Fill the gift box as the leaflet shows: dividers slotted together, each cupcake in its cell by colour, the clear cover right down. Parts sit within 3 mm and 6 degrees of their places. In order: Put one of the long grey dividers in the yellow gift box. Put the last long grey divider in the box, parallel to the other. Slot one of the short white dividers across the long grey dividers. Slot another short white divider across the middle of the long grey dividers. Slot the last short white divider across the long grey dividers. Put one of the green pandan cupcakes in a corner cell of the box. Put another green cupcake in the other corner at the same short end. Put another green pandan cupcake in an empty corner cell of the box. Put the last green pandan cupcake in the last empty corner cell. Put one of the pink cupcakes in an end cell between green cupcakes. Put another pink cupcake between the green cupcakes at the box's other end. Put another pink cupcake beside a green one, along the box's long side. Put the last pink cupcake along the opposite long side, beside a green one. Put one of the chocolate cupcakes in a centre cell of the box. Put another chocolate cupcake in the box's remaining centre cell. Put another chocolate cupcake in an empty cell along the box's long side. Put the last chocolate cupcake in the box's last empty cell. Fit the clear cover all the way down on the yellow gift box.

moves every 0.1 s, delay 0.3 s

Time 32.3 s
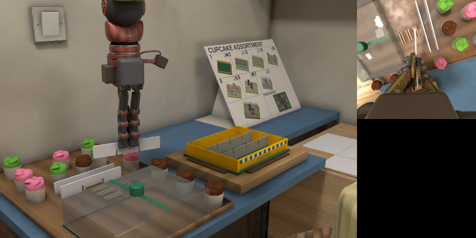C516 R473570452498600500458500591002e510440373

R528497511500518500500
R528497511500518500500
R528498511500518500500
R528498511501518500500
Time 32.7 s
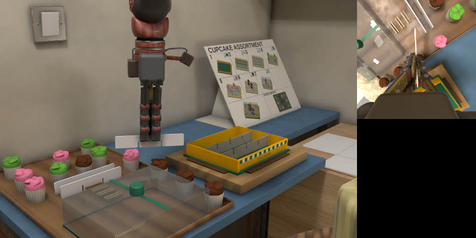C516 R485568457497600500485500599002e516439375

R528498512501518501500
R528498511501518501500
R528498511500518500500
R528498511500518500500
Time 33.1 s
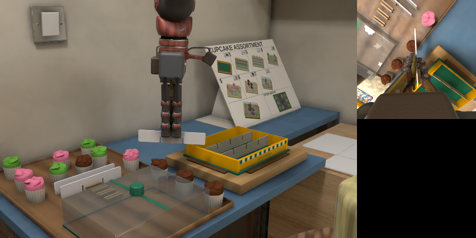C516 R497568462496600501512500599002e522440378

R528499511501518500500
R527499512501518501500
R527499511501518501500
R527499511501518500500
